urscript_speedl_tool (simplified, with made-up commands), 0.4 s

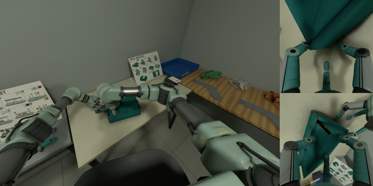R -176 484 427, -12 89 44, -24 -46 86, 67, tips 0 -40 146, 36 21 146, -37 22 147. L -285 576 506, 55 79 27, 17 21 -96, 71, tips 0 43 147, 39 -20 147, -38 -21 147. Base. Camera 1415, 0 65 76, 100 0 0

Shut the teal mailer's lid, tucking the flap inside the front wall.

right: speedl(in_tool([-0.007, -0.045, 0.018, 0.55, 0.01, 0.00]), a=5)
right: rq_move(133)
right: set_thumb([0.000, -0.003, 0.001])
right: set_index([0.000, 0.000, 0.000])
right: set_middle([0.000, 0.000, 0.000])
left: speedl(in_tool([0.000, 0.000, 0.000, 0.00, 0.00, 0.00]), a=5)
left: rq_move(128)
left: set_thumb([0.000, 0.000, 0.000])
left: set_index([-0.005, -0.010, 0.000])
left: set_middle([0.000, 0.000, 0.000])
set_base([0.000, 0.000, 0.000])
